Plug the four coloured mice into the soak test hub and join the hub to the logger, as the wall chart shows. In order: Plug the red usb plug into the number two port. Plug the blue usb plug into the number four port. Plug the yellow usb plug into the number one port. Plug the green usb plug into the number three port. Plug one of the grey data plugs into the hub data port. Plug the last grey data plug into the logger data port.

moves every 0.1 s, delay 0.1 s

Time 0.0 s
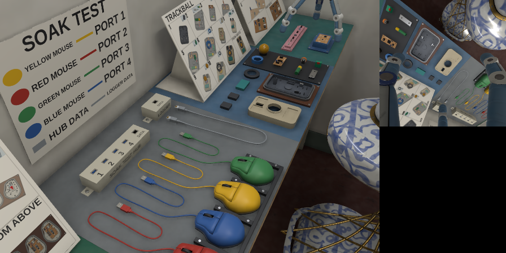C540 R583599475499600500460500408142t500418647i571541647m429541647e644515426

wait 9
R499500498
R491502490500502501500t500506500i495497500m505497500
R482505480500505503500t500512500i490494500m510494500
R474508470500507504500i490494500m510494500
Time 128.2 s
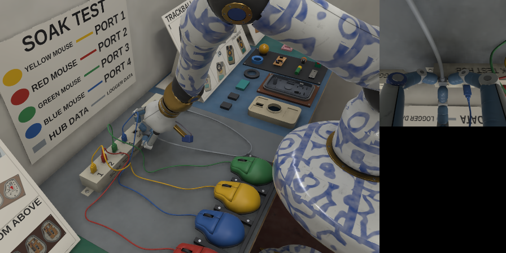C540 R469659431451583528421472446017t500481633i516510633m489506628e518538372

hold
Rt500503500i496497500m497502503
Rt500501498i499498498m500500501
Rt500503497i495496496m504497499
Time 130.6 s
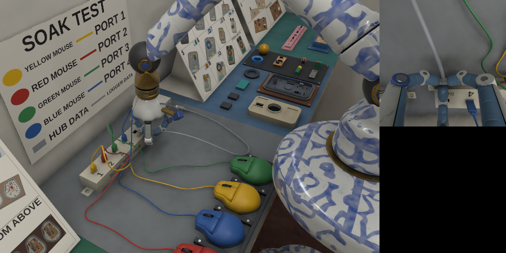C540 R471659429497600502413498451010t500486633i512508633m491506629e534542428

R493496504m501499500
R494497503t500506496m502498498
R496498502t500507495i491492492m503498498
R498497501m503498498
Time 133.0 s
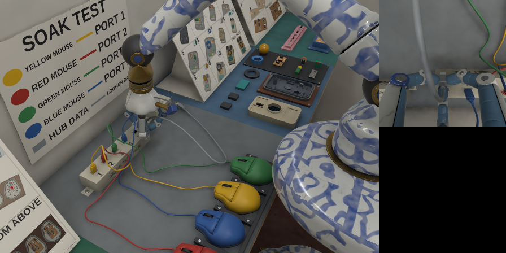C540 R468655431497600502413498451011t500485633i513508633m492505629e534542427

R502490499t500506496i492494494m501499499
R501496499t500505497i494494496m501500500
hold
hold
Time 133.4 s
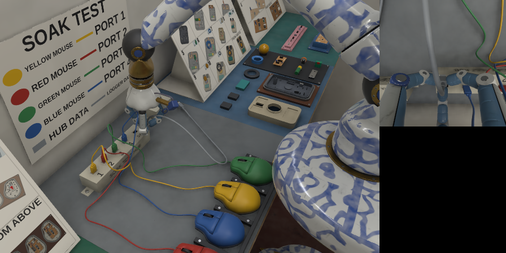C540 R469652430497600502413498451010t500486633i513508633m491505629e536540427

hold
R499500500500500499500
R495498502498500497500t500507496i492493494m503499498
R490496504496500494500t500509495i489493493m504498498
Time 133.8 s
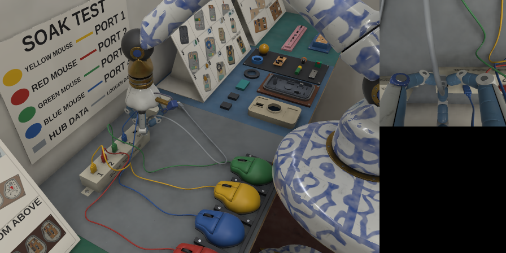C540 R469652430498600502413499451010t500486633i513508633m492505629e535540427

R484497506495500492500
R481500505496500492500t500509494i488492492m505497497
R485504504497500495500t500510494i488492491
R491506503t500511493i487491490m507496495
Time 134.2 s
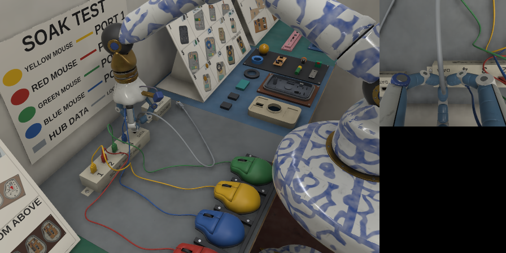C540 R462651432508600495413505450010t500486633i512508633m492505629e530549427

Rt500510494i488492491m506496496
R499501500m505496497
Rt500509494
hold
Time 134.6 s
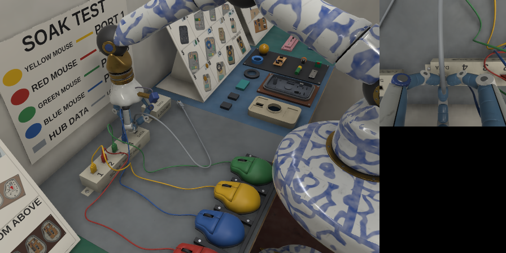C540 R461653433509599495413505451010t500487633i512509633m491506630e527554427

hold
R500500501499500498500
R499501502498500496500
R498501502498500496500
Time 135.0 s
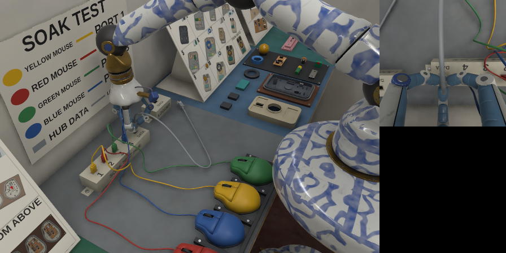C540 R461653433512599493413507450010t500487633i512509633m491506630e526556426

R499501502498499496500
R500500501
R500500500499500499500
hold
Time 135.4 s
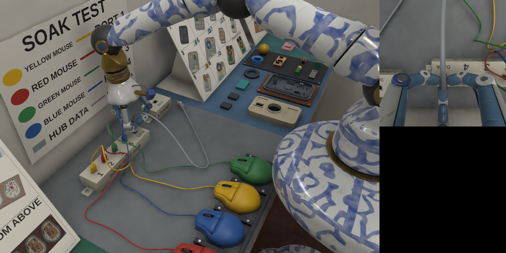C540 R460653434515598491414509450010t500487633i512509633m491506630e525559426

hold
R500500500
R500501500
R500502500
R500503500
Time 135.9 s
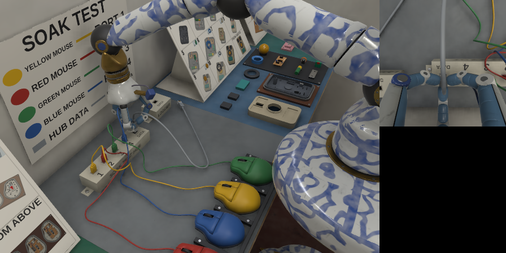C540 R460653434515598491414509450010t500487633i512509633m491506630e524559426

R500503500
R500504500
R500505500
R500505500t500510493i487491490m506496495
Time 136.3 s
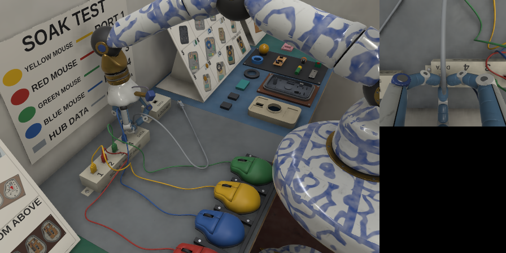C540 R460654434515598491414509450010t500487633i512509633m492506629e524560426

R500506500t500511492i486490489m508495494
Rt500512492i484489488m509494494
Rm509494494
R500500500
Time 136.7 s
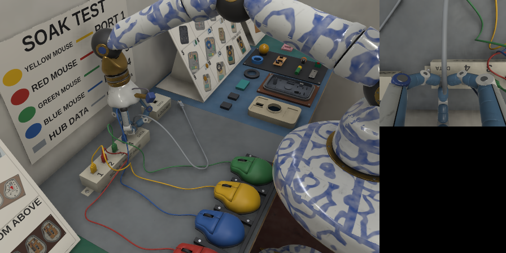C540 R460655434515598491414509450010t500487633i512509633m492506629e524561426

hold
hold
hold
hold
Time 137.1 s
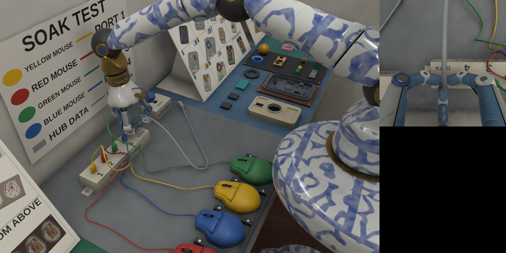C540 R460655434515598491414509450009t500487633i512509634m492506629e524561426

hold
hold
hold
Ri485490488m508495494
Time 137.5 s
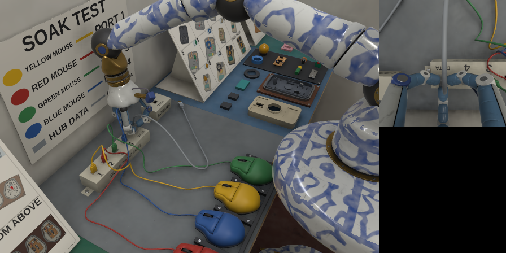C540 R460655434515598491414509450009t500487633i512509634m492506629e524561426

R500502501
R500505501
R500507500
R500509500
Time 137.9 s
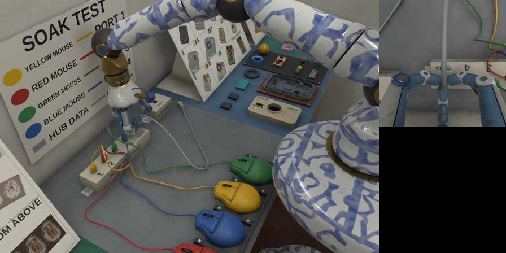C540 R460655434515598491414509450009t500487633i512509634m492506629e524561426

R500510500
R500511501i484489487m508494495
R500512501
R500513500
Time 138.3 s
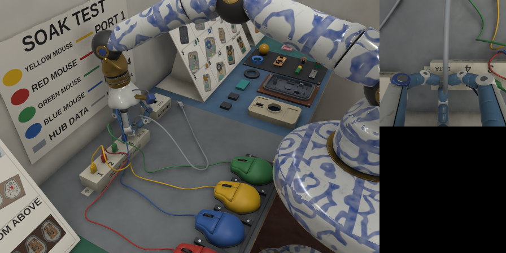C540 R460657434515598491414509450009t500487633i512509634m493505627e524562426

hold
R500509500
hold
hold
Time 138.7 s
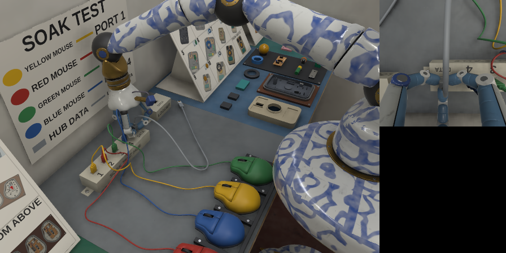C540 R460658434515598491414509450009t500486633i512509633m493505626e523563426

R500506500t500512492i485490488m507496498
R500504500t500505495i492494493m501499502
R501502500t500497498i501499498m493504505
R501500500t500494500i505501499m490505506
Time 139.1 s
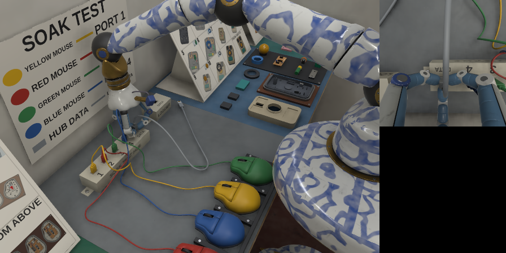C540 R460658434515598491414509450009t500486633i512509633m492505627e523563426

R501498500501500502500t500493500i506502500m490506505
R501496500503500504500i506501501m494503503
R502495499503500506500t500498500i503501501m498501501
R502495498503500506500i501500500
